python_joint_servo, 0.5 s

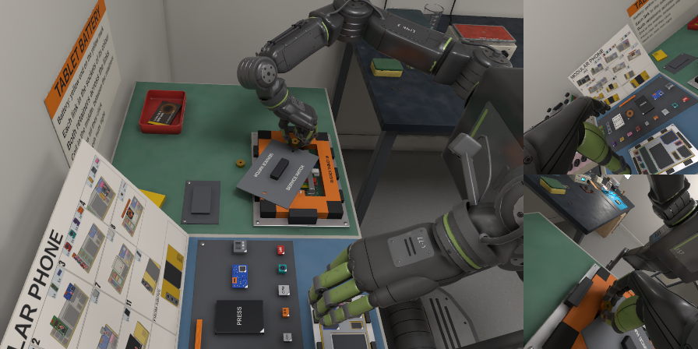R joints 99 35 -104 82 125 -109 -135, 424 -211 42, 0 2 -100, -100 -5 0, 12, tips 16 32 124, 24 60 126, 7 59 125, -10 43 56, -22 42 51. L joints 114 70 -72 118 88 -96 47, 409 295 249, 0 0 -100, -100 0 0, 96, tips 15 12 123, 21 -106 124, 4 -106 125, -13 -107 122, -28 -104 102. Torso joints 337. Base. Camera 575 534 710, -7 -68 -73, -100 3 7
right.servo_j([1.731, 0.617, -1.813, 1.435, 2.178, -1.908, -2.360])
right.gripper.move(0.012)
right.move_thumb(0.016, 0.032, 0.124)
right.move_index(0.024, 0.060, 0.126)
right.move_middle(0.007, 0.059, 0.125)
right.move_ring(-0.010, 0.043, 0.056)
right.move_little(-0.022, 0.042, 0.051)
left.servo_j([1.986, 1.225, -1.265, 2.064, 1.544, -1.682, 0.827])
left.gripper.move(0.096)
left.move_thumb(0.015, 0.012, 0.123)
left.move_index(0.021, -0.106, 0.124)
left.move_middle(0.004, -0.106, 0.125)
left.move_ring(-0.013, -0.107, 0.122)
left.move_little(-0.028, -0.104, 0.102)
torso.move(0.337)
base.move(0.000, 0.000, 0.000)

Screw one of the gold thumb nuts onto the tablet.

right.servo_j([1.859, 0.524, -1.983, 1.535, 2.074, -1.921, -2.756])
right.gripper.move(0.000)
right.move_thumb(0.017, 0.051, 0.117)
right.move_index(0.022, 0.049, 0.122)
right.move_middle(0.006, 0.052, 0.122)
right.move_ring(-0.010, 0.043, 0.055)
right.move_little(-0.022, 0.041, 0.051)
left.servo_j([1.983, 1.229, -1.266, 2.068, 1.543, -1.679, 0.827])
